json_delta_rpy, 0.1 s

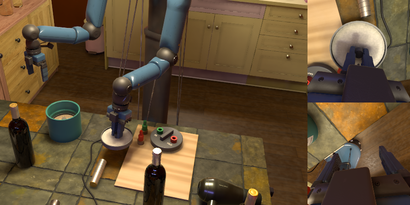R 465 -326 186, 0 0 -100, 0 -100 0, 94. L 508 209 120, 16 1 -99, 1 -100 0, 19. Base. Camera 1361 919 1072, -69 -43 -58, -56 82 5

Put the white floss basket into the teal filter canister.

{"left": {"position": {"x": 2.3, "y": -21.5, "z": 11.4}, "rotation": {"roll": 0.2, "pitch": -0.1, "yaw": -2.6}, "grip": 0.00}}
